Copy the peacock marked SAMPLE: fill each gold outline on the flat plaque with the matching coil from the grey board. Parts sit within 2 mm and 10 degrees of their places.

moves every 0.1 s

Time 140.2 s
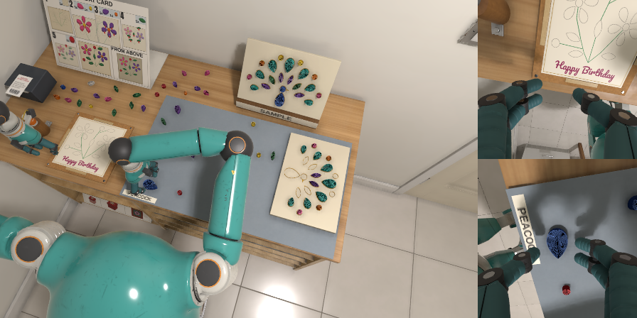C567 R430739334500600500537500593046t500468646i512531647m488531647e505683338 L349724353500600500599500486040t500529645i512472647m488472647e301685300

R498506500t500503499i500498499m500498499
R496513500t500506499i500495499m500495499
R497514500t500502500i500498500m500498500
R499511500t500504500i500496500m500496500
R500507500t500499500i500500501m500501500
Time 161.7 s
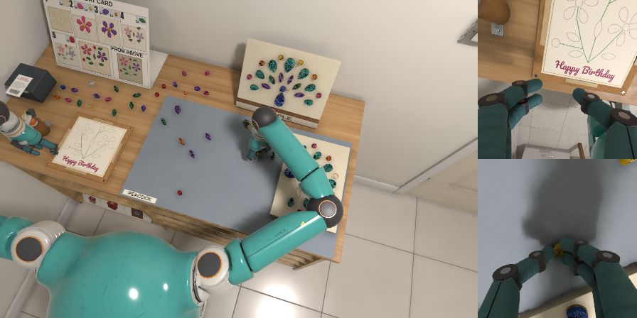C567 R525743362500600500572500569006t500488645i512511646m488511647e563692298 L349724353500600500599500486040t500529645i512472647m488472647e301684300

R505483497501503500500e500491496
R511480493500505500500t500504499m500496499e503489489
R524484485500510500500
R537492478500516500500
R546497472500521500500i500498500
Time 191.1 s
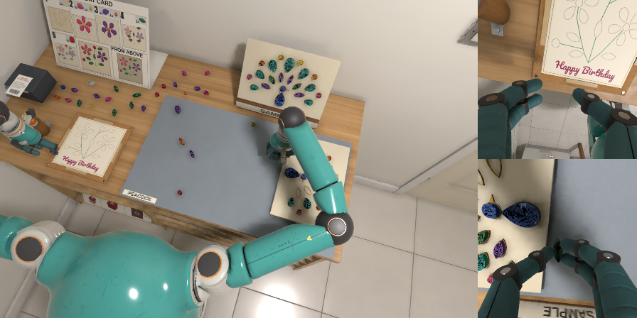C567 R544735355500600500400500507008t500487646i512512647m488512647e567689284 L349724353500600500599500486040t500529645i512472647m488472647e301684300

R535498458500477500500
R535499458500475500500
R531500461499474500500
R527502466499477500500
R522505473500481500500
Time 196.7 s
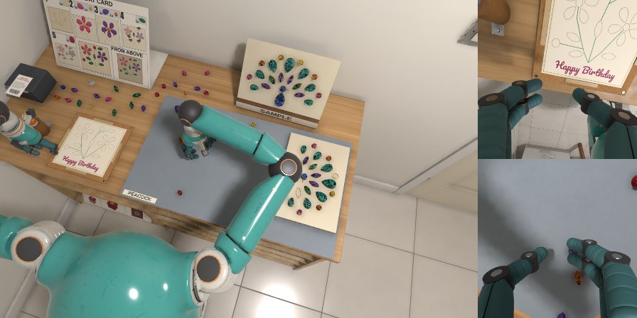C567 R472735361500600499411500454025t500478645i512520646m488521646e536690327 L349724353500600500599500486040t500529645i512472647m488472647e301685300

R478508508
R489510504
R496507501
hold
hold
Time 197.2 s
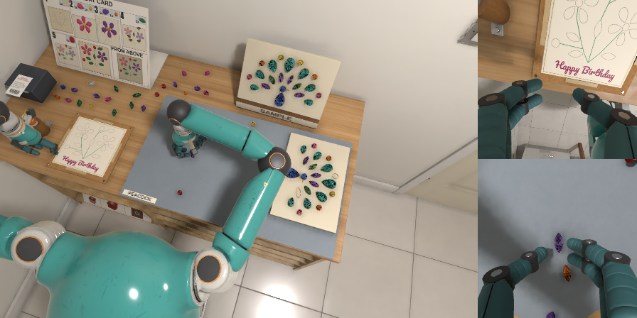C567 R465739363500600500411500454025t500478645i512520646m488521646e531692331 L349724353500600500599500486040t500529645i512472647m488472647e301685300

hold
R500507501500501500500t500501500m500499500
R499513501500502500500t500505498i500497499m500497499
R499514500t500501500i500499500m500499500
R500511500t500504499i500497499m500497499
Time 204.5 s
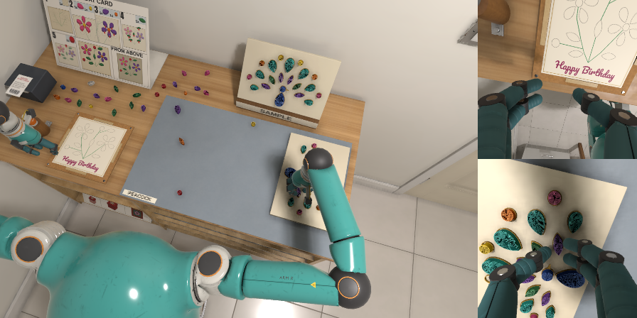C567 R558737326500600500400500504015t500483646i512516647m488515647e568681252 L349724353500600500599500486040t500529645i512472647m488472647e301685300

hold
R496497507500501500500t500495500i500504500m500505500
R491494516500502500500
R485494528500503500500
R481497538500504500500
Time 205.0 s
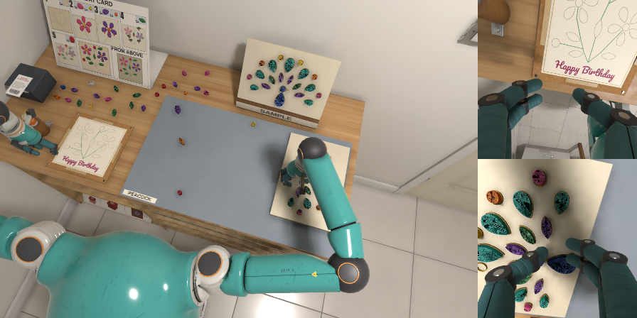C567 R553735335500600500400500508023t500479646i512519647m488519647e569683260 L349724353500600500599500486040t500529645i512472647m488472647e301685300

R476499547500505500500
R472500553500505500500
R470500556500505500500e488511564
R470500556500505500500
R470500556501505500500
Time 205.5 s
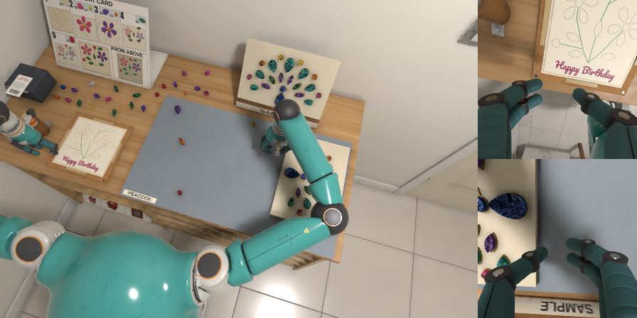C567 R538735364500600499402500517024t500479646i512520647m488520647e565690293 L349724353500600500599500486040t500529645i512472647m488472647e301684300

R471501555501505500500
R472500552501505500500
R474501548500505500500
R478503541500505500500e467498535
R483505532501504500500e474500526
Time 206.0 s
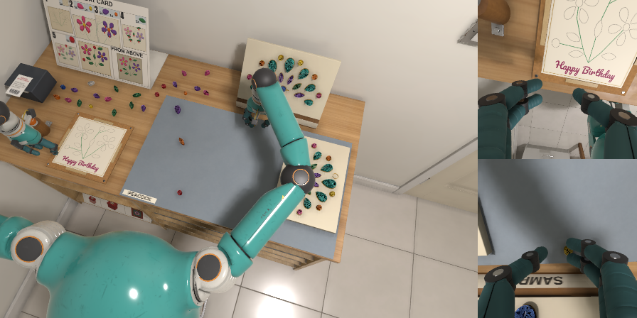C567 R524735390500600499404500527024t500479646i512520647m488520647e547692319 L349724353500600500599500486040t500529645i512472647m488472647e301684300

R490507521e484503516
R495510511501501500500
R499507504
hold
R500500500
hold
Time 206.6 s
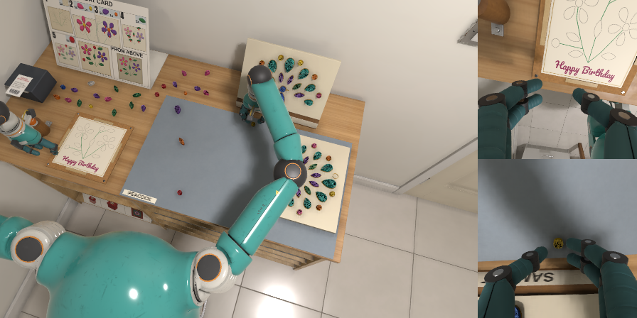C567 R522739394500600500404500528024t500479646i512520647m488520647e542694323 L349724353500600500599500486040t500529645i512472647m488472647e301684300

R500501500
R501506500
R502512500
R501513500
R500511500
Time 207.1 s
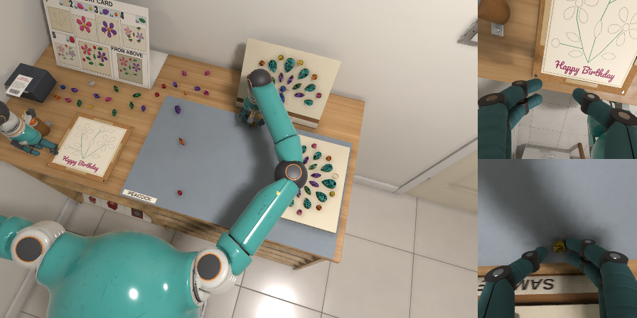C567 R522743394500600500404500528024t500479646i512520647m488520647e543696323 L349724353500600500599500486040t500529645i512472647m488472647e301684299

R500508500
R500505500
R500503500
R500501500
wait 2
Rt500507500i500494500m500494500
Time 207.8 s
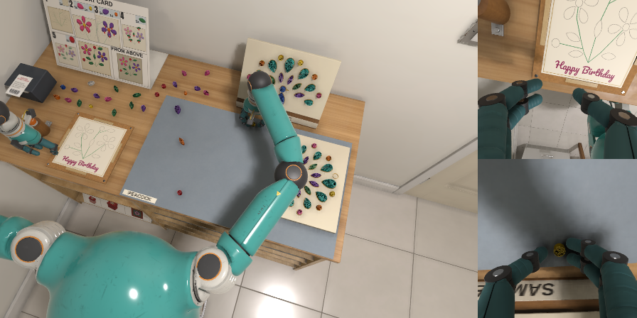C567 R522745394500600500404500528024t500479646i512520647m488520647e543697323 L349724353500600500599500486040t500529645i512472647m488472647e301684299

hold
Ri500494500
Rt500507499i500493499m500494499
Rt500506499i500494499m500494499
Rt500506500i500494500m500495500
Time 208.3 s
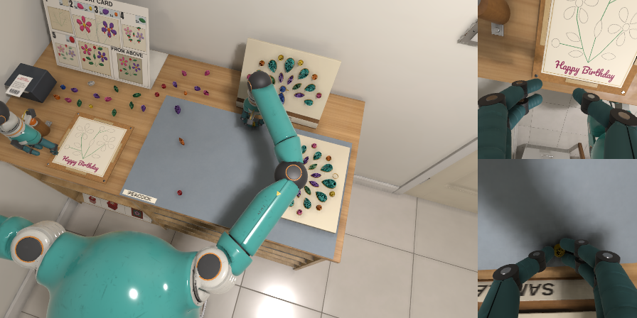C567 R522745394500600500404500528007t500487646i512511647m488512647e543697323 L349724353500600500599500486040t500529645i512472647m488472647e301684300

Rt500502499i500498499m500499499
Rt500505497i500497498m500497498
R500499500t500506497i500496498m500496498
R500497500t500507497i500495498m500495498
R500493500
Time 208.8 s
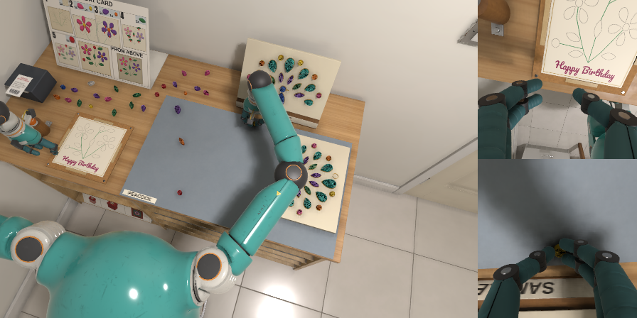C567 R522744394500600500404500528006t500488645i512510646m488512646e543697323 L349724353500600500599500486040t500529645i512472647m488472647e301684300

R500489500
R503484498
R507480494500501500500
R518482486500504499500
R531489476500506499500
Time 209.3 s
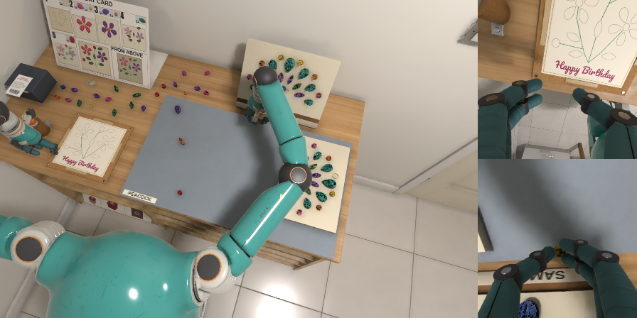C567 R527735390500600500405500532006t500489645i512510646m488512646e545693321 L349724353500600500599500486040t500529645i512472647m488472647e301684299

R541495469500508500500e531495465
R547498465500510500500e531494462
R548499463499510500500e528496460
R548500462499510500500e525497459
R548500462500510500500e522497458
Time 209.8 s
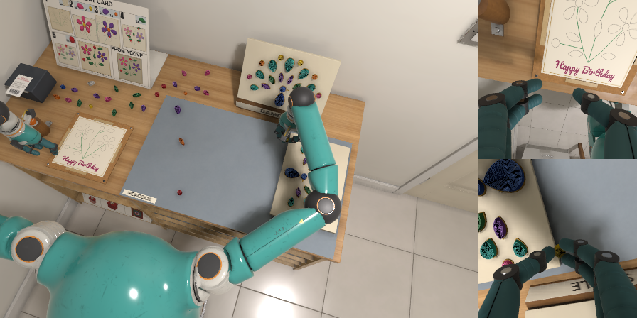C567 R553735370500600500413500548006t500489645i512510646m488512646e561691300 L349724353500600500599500486040t500529645i512472647m488472647e301685300

R548500463500510500500e518496458
R548500463499510500500e513493461
R548500463499510500500
R546500464500511500500
R544500467500511500500
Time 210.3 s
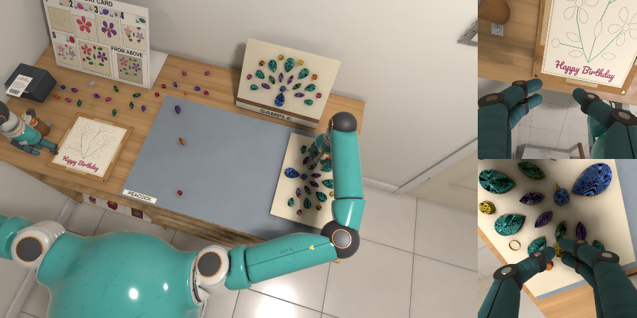C567 R579735350500600500424500565006t500489645i512510646m488512646e569688278 L349724353500600500599500486040t500529645i512472647m488472647e301685300

R538502472500509500500
R530504477500507500500
R522507483500505500500
R512510491500503500500
R505509496
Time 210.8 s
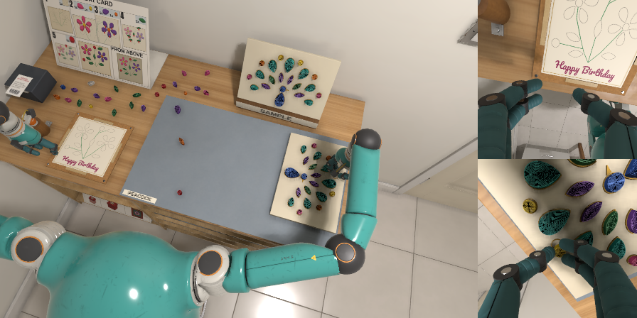C567 R592738341500600500431500572006t500489645i512510646m488512646e570687270 L349724353500600500599500486040t500529645i512472647m488472647e301685300

hold
R500501500
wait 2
R500503499
R500505498
R500505498
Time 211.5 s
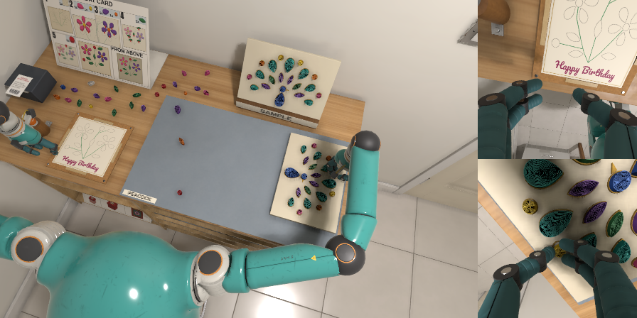C567 R592740340500600500431500572006t500489645i512510646m488512646e570687269 L349724353500600500599500486040t500529645i512472647m488472647e301685300

R500503499
R500502500
R500502500
hold
hold
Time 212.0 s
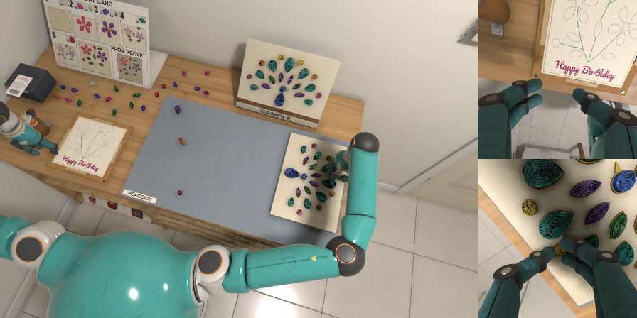C567 R592741340500600500431500572006t500489645i512510646m488512646e570687268 L349724353500600500599500486040t500529645i512472647m488472647e301685300

Rt500504499i500497499m500496499
Rt500501500i500499500m500499500
Rt500499500i500501500m500501500
Rt500498500i500502500m500502500
Ri500503500m500503500
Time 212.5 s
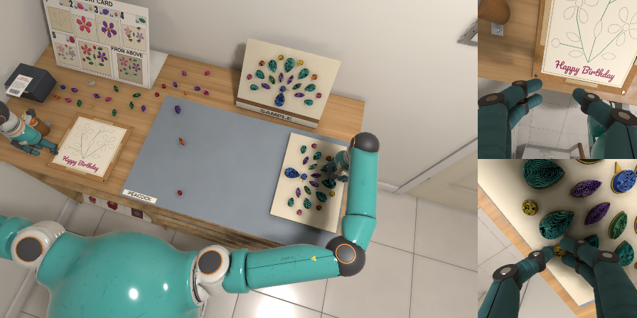C567 R592741340500600500431500572009t500487646i512511647m488513646e570687268 L349724353500600500599500486040t500529645i512472647m488472647e301685300

Rt500498500
hold
Ri500501500m500499500
Ri500501500m500499500
R500498500
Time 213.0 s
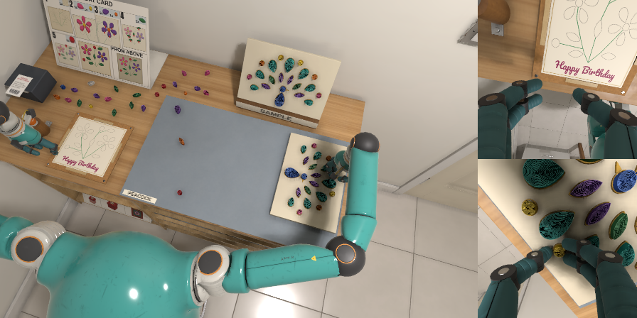C567 R592741340500600500431500572012t500485646i512514647m488514646e570687268 L349724353500600500599500486040t500529645i512472647m488472647e301685300

R500495500
R500490500
R498487500
R492483501
R483481501
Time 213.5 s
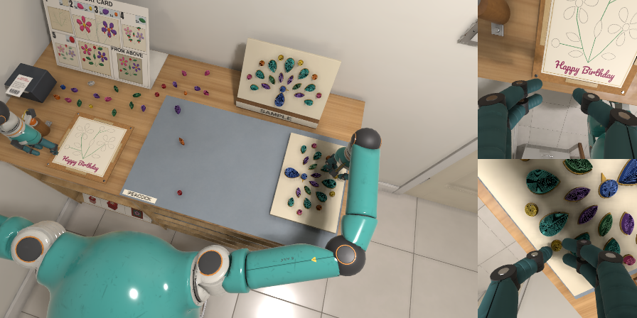C567 R590734340500600500431500572013t500485646i512514647m488514646e570686269 L349724353500600500599500486040t500529645i512472647m488472647e301685300

R468482502
R454483503
R445486504499500500500
R442489505
R439491505
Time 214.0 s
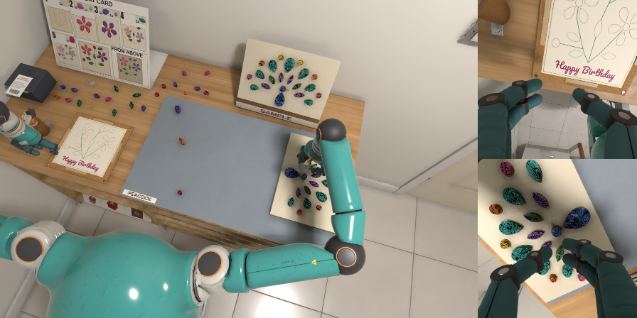C567 R562726342500600500431500572013t500485646i512514647m488514646e569685269 L349724353500600500599500486040t500529645i512472647m488472647e301685300

R438491504
R439492505500500500500e497500521
R439493505e495498526
R438494505
R439495505
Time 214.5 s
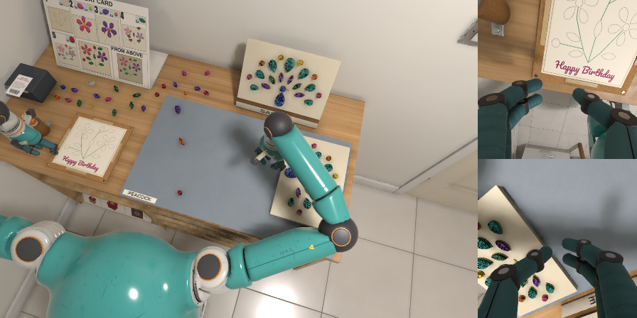C567 R528722345501600500431500572013t500485646i512514647m488514646e567685282 L349724353500600500599500486040t500529645i512472647m488472647e301684300

R438495505
R439494505
R438495505e477496544
R438495506e472493544
R438495506e467493544
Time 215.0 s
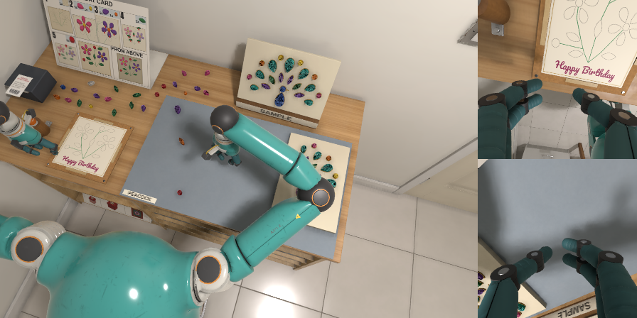C567 R494719347500600500431500572013t500485646i512514647m488514646e556684306 L349724353500600500599500486040t500529645i512472647m488472647e301684300

R438496505e462491542
R439496505e460485535
R439496505e457483531
R443496505e456488528
R448497504e457491524
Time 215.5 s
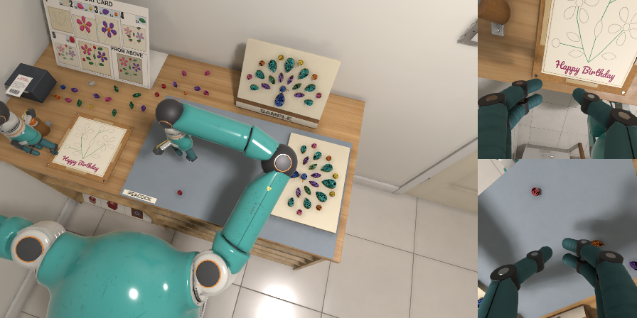C567 R461717350500600500431500572013t500485646i512514647m488514646e532677325 L349724353500600500599500486040t500529645i512472647m488472647e301685300

R456498503
R465498503
R475499502
R483499501
R491499501
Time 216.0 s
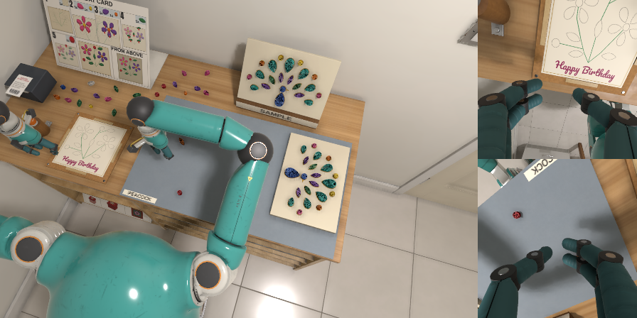C567 R446717351500600500431500572013t500485646i512514647m488514646e517674332 L349724353500600500599500486040t500529645i512472647m488472647e301684300

hold
hold
hold
hold
hold
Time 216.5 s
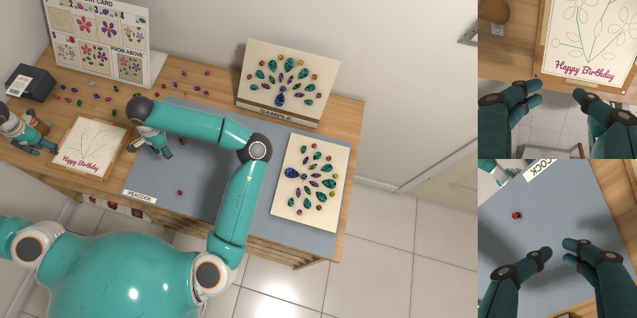C567 R446716351500600500431500572013t500485646i512514647m488514646e517674332 L349724353500600500599500486040t500529645i512472647m488472647e301684300

hold
hold
hold
hold
hold
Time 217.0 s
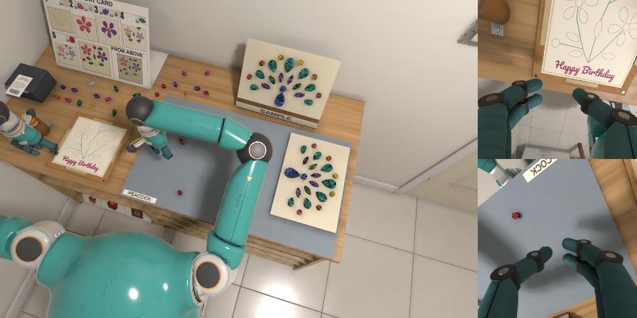C567 R446716351500600500431500572013t500485646i512514647m488514646e517674332 L349724353500600500599500486040t500529645i512472647m488472647e301684300

done
